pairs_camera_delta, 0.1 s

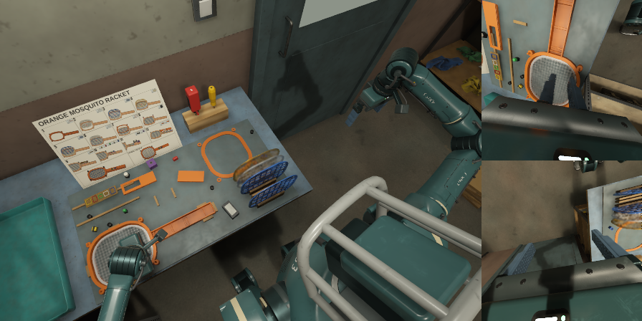R 395 -146 836, -3 45 89, -87 42 -25, 110. L -298 278 801, -17 22 96, 45 89 -12, 24. Base. Camera 989, 3 -46 -89

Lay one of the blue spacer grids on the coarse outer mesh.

R: position x=+0 y=+0 z=+0 | L: position x=+46 y=-25 z=-1 rotation rx=-2.0 ry=+0.9 rz=-0.5 | base forward=+0 left=+0 turn_left=+0.0
